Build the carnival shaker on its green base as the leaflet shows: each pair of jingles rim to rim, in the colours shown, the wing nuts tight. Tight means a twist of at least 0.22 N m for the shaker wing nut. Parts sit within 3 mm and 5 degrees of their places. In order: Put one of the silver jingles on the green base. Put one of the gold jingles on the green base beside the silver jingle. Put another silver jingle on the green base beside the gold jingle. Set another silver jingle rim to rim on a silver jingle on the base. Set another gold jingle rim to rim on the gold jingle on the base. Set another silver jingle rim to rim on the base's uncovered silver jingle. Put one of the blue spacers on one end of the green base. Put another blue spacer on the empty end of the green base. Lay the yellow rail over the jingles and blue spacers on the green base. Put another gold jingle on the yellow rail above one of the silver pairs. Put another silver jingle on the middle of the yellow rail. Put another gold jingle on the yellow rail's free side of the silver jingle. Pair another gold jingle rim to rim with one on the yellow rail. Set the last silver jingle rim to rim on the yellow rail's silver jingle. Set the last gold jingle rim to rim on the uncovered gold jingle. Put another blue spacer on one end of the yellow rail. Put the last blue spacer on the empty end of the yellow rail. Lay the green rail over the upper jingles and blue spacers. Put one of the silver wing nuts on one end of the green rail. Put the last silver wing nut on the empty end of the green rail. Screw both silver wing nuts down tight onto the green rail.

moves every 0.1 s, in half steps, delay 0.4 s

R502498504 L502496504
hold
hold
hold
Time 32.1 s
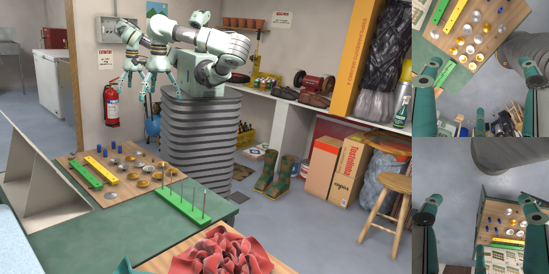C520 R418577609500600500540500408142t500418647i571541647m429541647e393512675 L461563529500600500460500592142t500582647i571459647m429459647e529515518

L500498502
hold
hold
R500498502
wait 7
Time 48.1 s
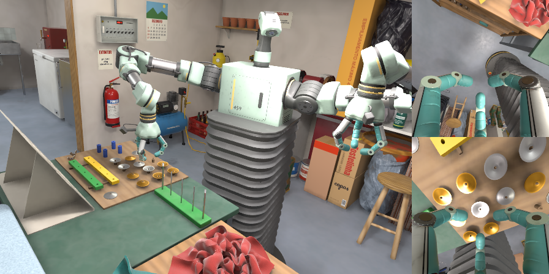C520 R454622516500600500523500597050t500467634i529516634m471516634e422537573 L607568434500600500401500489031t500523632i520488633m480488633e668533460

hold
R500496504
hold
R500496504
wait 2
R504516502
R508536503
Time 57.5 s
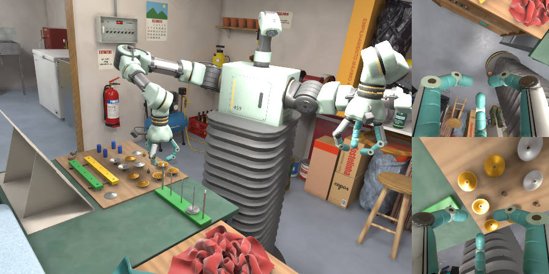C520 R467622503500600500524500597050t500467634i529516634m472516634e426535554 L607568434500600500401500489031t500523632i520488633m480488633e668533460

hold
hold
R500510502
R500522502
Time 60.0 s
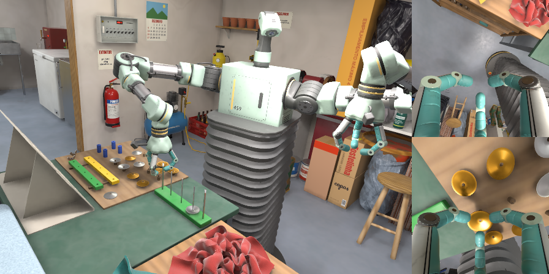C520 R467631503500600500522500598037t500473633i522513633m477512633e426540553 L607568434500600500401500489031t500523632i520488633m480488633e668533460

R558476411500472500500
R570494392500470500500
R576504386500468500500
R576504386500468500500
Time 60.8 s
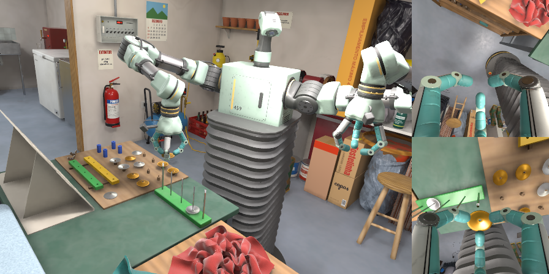C520 R477606487500600500499500600037t500472633i523512633m478512633e437525537 L607568434500600500401500489031t500523632i520488633m480488633e668533460

hold
hold
hold
Rt500503499i495496497m505496497
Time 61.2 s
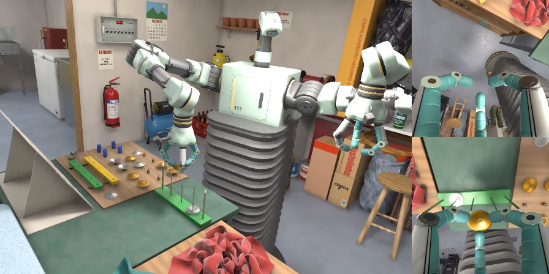C520 R490607467500600501481499598037t500472633i523512633m478512633e448527520 L607568434500600500401500489031t500523632i520488633m480488633e668533460

hold
R500500502
R498510502
R498520504
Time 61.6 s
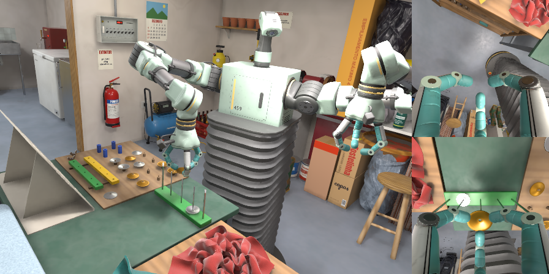C520 R492607464500600500477500597037t500472633i523512633m478512633e451527518 L607568434500600500401500489031t500523632i520488633m480488633e668533460

R498528506
R498528506
R498526504
R500524502
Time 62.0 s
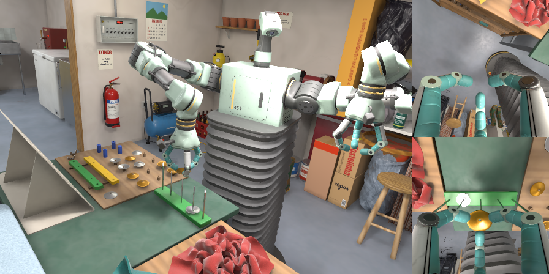C520 R492608463500600500477500597037t500472633i523512633m478511633e451528517 L607568434500600500401500489031t500523632i520488633m480488633e668533460

R500532502
R500544502
R500564504
R500576504
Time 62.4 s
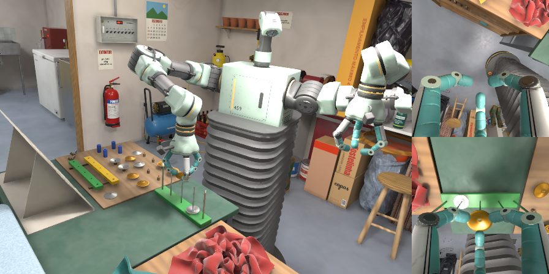C520 R492612464500600500477500597037t500472633i523512633m478511633e450531517 L607568434500600500401500489031t500523632i520488633m480488633e668533460

R500582504
R500574502
R498558502
R498542504t500502499i497497499m503497498
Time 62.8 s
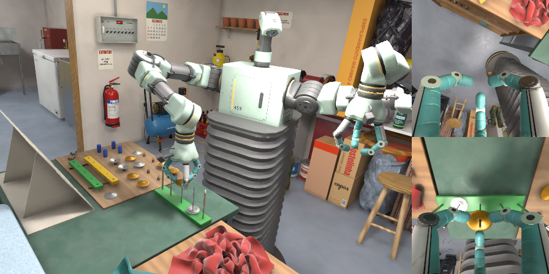C520 R491620464500600500477500597037t500472633i523511633m478511633e450536515 L607568434500600500401500489031t500523632i520488633m480488633e668533460

R500524504t500501499i499499499m501499499
Rt500499500i501501500m499501500
R500502502t500498500i502501500m498501500
Rt500496500i503502500m497502500
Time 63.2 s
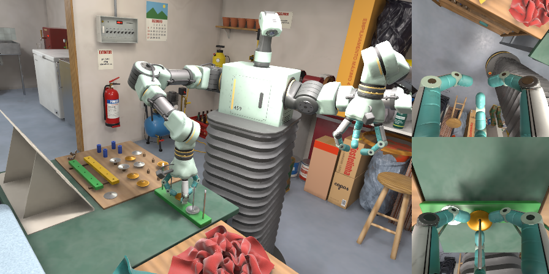C520 R492633464500600500477500597037t500472633i523511633m478511633e451545513 L607568434500600500401500489031t500523632i520488633m480488633e668533460

Rt500495501i505503500m494504500
Rt500496502i505504502m494504502
Rt500498501
Rm498502501
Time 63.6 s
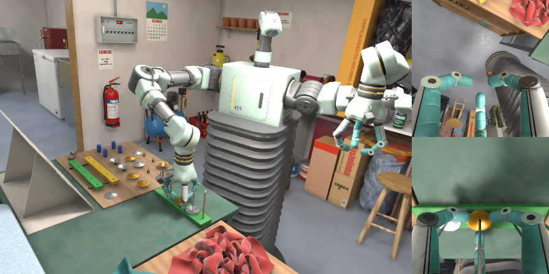C520 R492636464500600500477500597038t500471633i524512633m477512633e451547513 L607568434500600500401500489031t500523632i520488633m480488633e668533460

R500486504i501501500m500501500
R500468504i500501500
R498438504
R498408502
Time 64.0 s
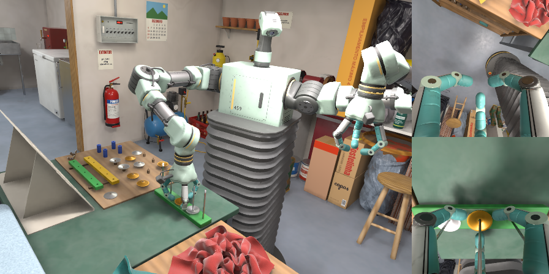C520 R492637464500600500477500597051t500466635i529515634m471516635e451547513 L607568434500600500401500489031t500523632i520488633m480488633e668533460

R498384502
R500370502
R495374508t500501499i499500499m501500499
R481392517
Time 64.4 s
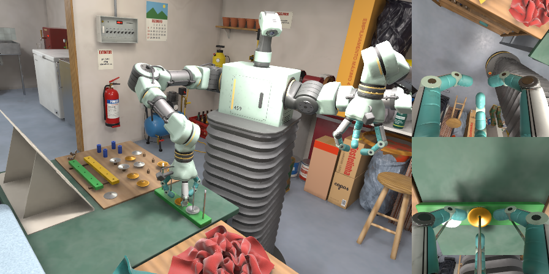C520 R492634464500600500477500597052t500466634i529517635m471517635e450544514 L607568434500600500401500489031t500523632i520488633m480488633e668533460

R461424537
R434460559e457466563
R413486577
R400500588
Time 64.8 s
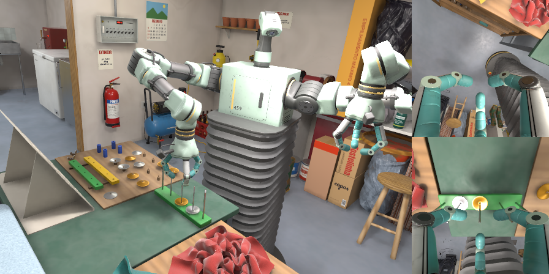C520 R491613464500600500477500597051t500466634i529517635m471517634e450531517 L607568434500600500401500489031t500523632i520488633m480488633e668533460

R397506592
R397508592500500502500
R398512590
R398518590
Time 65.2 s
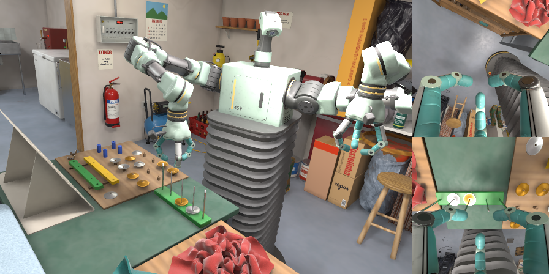C520 R482603472500600500477500597050t500467634i528517634m472516634e443524527 L607568434500600500401500489031t500523632i520488633m480488633e668533460

R400532588
R404546585
R408560583
R412568581
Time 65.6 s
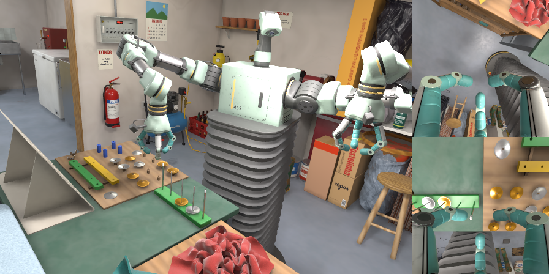C520 R465605486500600499477501597050t500467633i528517634m472516634e432524546 L607568434500600500401500489031t500523632i520488633m480488633e668533460

R413570577e476558582
R417568572e482556578
R429558564e487552567
R446544550e492546551
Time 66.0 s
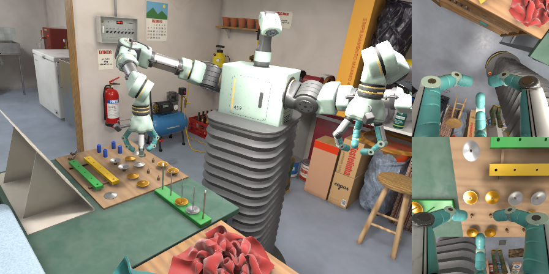C520 R449612500500600499477501597050t500467633i528517634m472516634e425529563 L607568434500600500401500489031t500523632i520488633m480488633e668533460

R464528533e495532536
Re497520516
R495504508
hold
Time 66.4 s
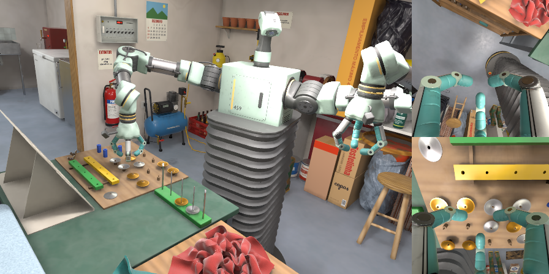C520 R434624513500600500477500597050t500467633i528517634m472516634e422539577 L607568434500600500401500489031t500523632i520488633m480488633e668533460

hold
R500510500
R500522500
R500534500
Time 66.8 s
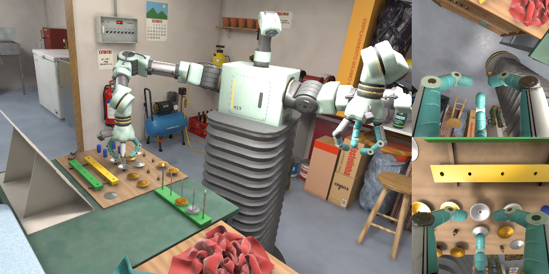C520 R430628517500600500477500597050t500467633i528517634m472516634e421543582 L607568434500600500401500489031t500523632i520488633m480488633e668533460

R500536500
R500532500
R502526502t500504499i497498499m503498499
R502518502t500510499i496497499m504498499
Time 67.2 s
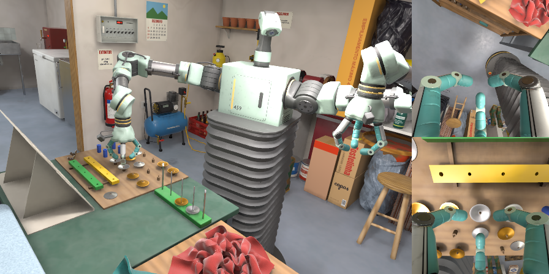C520 R430629517500600500477500597050t500467633i528517634m472516634e421544582 L607568434500600500401500489031t500523632i520488633m480488633e668533460

Rm504498499
Rt500501500i495497500m505497500
Rt500503499i498499499m502498499
Rt500506498i495497497m505497497
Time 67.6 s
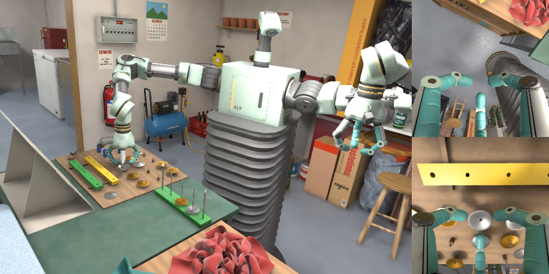C520 R430634516500600500477500597050t500467633i528517634m472516634e421547580 L607568434500600500401500489031t500523632i520488633m480488633e668533460

hold
hold
hold
R500484506
